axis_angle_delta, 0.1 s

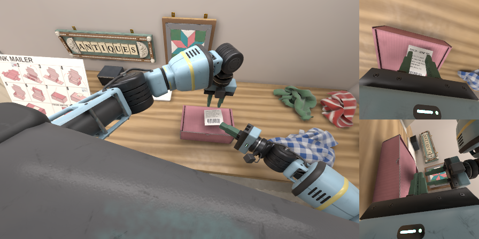R 464 -50 117, 38 92 -6, 11 2 99, 0. L 557 6 132, -1 0 -100, 22 -98 -1, 34. Base. Head 18 54. Camera 126 23 576, 56 18 -81, 31 -95 0

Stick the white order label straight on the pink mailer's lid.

right position: 0.0 0.0 -1.4; rotation: -0.11 -0.03 -0.99 0.2
left position: -0.3 0.0 -1.9; rotation: 0.00 -0.13 -0.99 0.5
base: 0.0 0.0 0.0
